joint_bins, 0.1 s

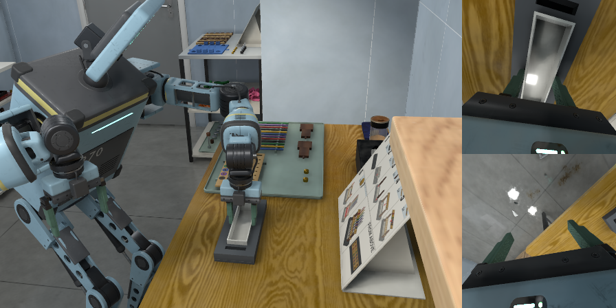R joints 141 74 -86 129 -73 103 -108, 379 -329 233, 0 0 -100, 25 97 0, 110. L joints 119 17 -97 79 88 -81 -7, 569 65 44, 0 0 -100, 94 34 0, 55. Torso joints 322. Base. Camera 1135 -871 804, -48 76 -45, 86 51 -5

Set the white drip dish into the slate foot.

128 128 128 128 128 128 128 255 128 128 128 128 128 128 128 177 128 128 128 128
